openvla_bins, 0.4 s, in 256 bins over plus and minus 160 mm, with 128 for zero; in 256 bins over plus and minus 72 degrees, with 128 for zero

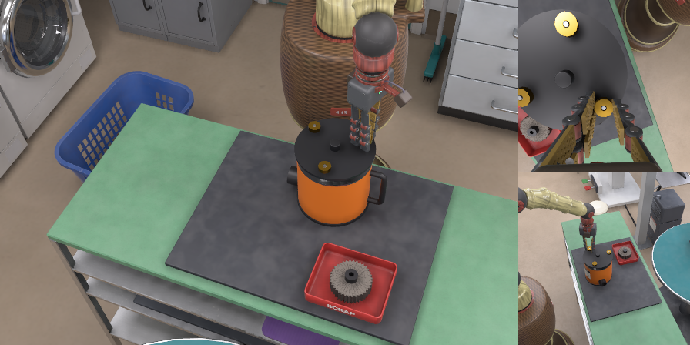R 235 -80 1390, 7 63 78, 68 -60 42, 25. Base. Camera 2124, -7 -63 -78

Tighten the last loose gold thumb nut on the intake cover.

128 128 127 132 161 169 67 128 128 128
